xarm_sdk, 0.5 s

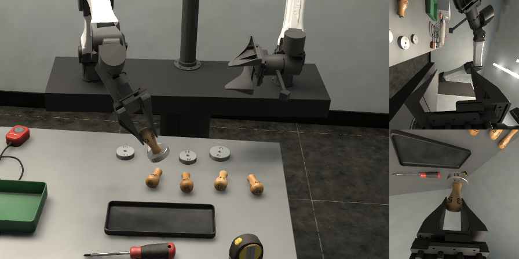R 599 -121 198, 62 52 -58, -37 85 37, 33. L 360 92 236, 8 -100 0, 22 1 98, 75. Camera 1859 -113 1035, -84 7 -54, 4 100 5
right.set_servo_cartesian([598.8, -121.2, 198.2, 147.8, 46.4, 179.0])
right.set_gripper_position(375)
left.set_servo_cartesian([360.1, 91.6, 235.8, 90.2, 12.8, 4.5])
left.set_gripper_position(850)

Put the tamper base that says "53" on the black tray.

right.set_servo_cartesian([655.7, -137.2, 181.8, 176.7, 49.5, 201.1])
right.set_gripper_position(324)
left.set_servo_cartesian([360.1, 91.6, 236.1, 90.2, 12.8, 4.5])
